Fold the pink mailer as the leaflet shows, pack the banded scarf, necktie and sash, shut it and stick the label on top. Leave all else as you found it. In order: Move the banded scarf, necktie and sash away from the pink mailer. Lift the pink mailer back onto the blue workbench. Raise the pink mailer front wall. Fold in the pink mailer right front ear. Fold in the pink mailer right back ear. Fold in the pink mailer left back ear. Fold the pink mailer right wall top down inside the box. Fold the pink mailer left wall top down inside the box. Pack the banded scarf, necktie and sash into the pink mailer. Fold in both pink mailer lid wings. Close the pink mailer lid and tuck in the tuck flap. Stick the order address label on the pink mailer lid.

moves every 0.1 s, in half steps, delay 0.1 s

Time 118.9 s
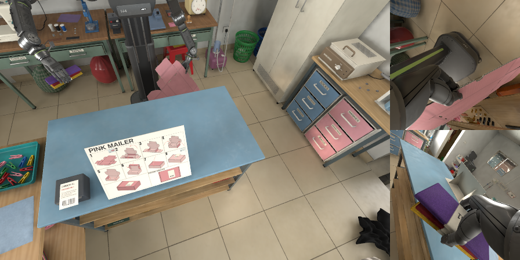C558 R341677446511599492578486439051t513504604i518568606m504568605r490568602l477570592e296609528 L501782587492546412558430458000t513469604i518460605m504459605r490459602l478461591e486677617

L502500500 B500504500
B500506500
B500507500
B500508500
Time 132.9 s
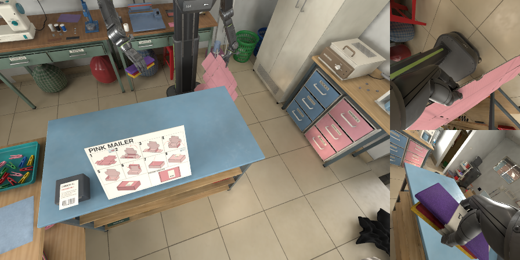C558 R438677471511599492579486440051t514504604i518568606m504568605r490568603l477570592e392609552 L597782612493546412558430459000t513469604i518459605m504459605r490460602l477460591e582677642

B500509500
B501510500
B501510501
Rt499519499 Lt505464478r501506497 B501510501
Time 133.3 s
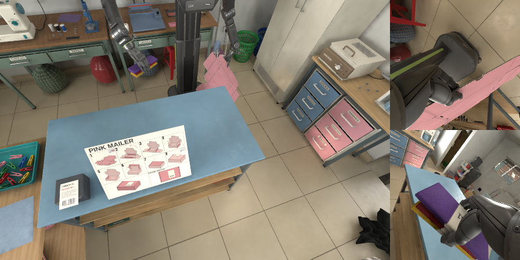C558 R441677472511599492579486440051t514504604i518568606m504568605r490568603l477570592e395609553 L601782613493546412558430459000t513469604i518459605m504459605r490460602l477460591e585677643

B500510500
B500511500
B500510500
B501509500
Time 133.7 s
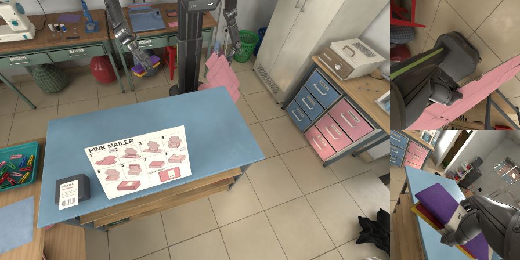C558 R445677473511599492579486440051t513504604i518568606m504568605r490568603l477570592e399609554 L605782615493546412558430459000t513469604i518459605m504459605r490460602l477460591e589677644

B501508500
B500508500
B500506500
B500505500
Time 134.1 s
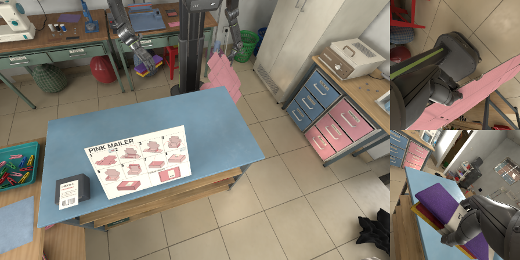C558 R449677474511599492579486440051t513504605i518568606m504568605r490568603l477570592e403609555 L608782615493546412558430459000t513469604i518459605m504459605r490460602l477460591e592677645

hold
hold
B500500500
B500501500
